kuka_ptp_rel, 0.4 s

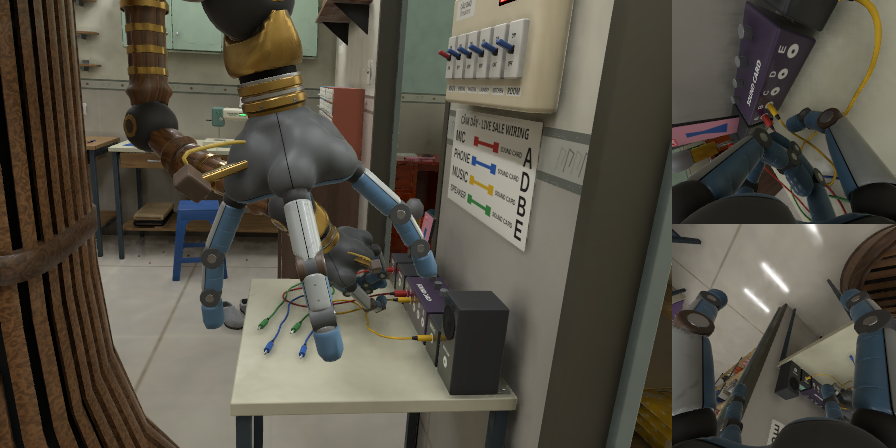R joints 107 76 -127 133 43 -63 -50, 398 -459 1048, 25 0 -97, 1 100 0, 195, tips 0 -110 179, 109 0 179, 0 109 179, -109 0 179. L joints 22 -4 -64 83 -50 -68 132, 563 10 844, 66 31 -69, -6 -89 -46, 27, tips 0 18 172, -27 0 110, 0 -29 179, 15 0 140. Torso joints 612. Base. Camera 356 -945 1248, 11 96 -26, 99 -10 4

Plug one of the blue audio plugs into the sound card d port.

R: PTP_REL {A1 -0.20, A2 -0.07, A3 0.11, A4 -0.05, A5 0.06, A6 -0.16, A7 0.09}
L: PTP_REL {A1 0.32, A2 -9.48, A3 12.03, A4 13.85, A5 16.19, A6 6.87, A7 -24.98}
L: GRIP(23.7)
L: SET_thumb({thumb_x 0.0, thumb_y -2.1, thumb_z -3.4})
